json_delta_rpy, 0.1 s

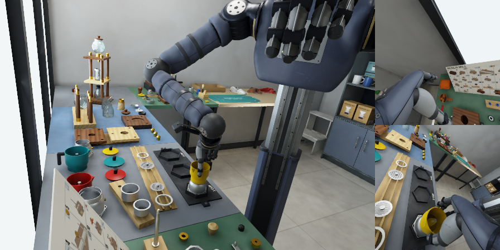R 249 -210 107, 0 0 -100, -91 -41 0, 63, tips 15 8 124, 24 86 126, 6 86 126, -10 40 66, -21 39 60. L 630 39 536, 0 0 -100, -100 0 0, 96, tips 15 12 123, 21 -106 124, 4 -106 125, -13 -107 122, -28 -104 102. Base. Camera 949 86 538, -83 -43 -35, -50 86 11

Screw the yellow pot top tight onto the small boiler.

{"right": {"rotation": {"roll": 0.0, "pitch": 0.0, "yaw": -5.5}, "grip": 0.49, "index": {"index_x": 0.1, "index_y": 1.0, "index_z": 0.0}}}
